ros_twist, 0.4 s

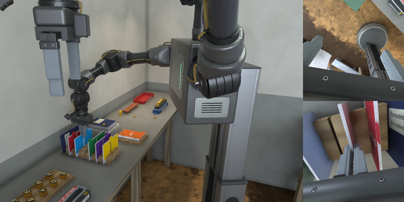R 576 -264 107, 0 0 -100, 90 -43 0, 5. L 426 444 573, 0 0 -100, 0 -100 0, 110. Base. Camera 307 857 668, -8 -95 -31, -100 8 2

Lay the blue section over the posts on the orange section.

right_twist: {linear: {x: 0.000, y: 0.000, z: 0.032}, angular: {x: 0.00, y: 0.00, z: 0.00}}
right_gripper: {position: 0.000}
left_twist: {linear: {x: 0.000, y: 0.000, z: 0.000}, angular: {x: 0.00, y: 0.00, z: 0.00}}
left_gripper: {position: 0.110}
cmd_vel: {linear: {x: 0.000, y: 0.000}, angular: {z: 0.000}}
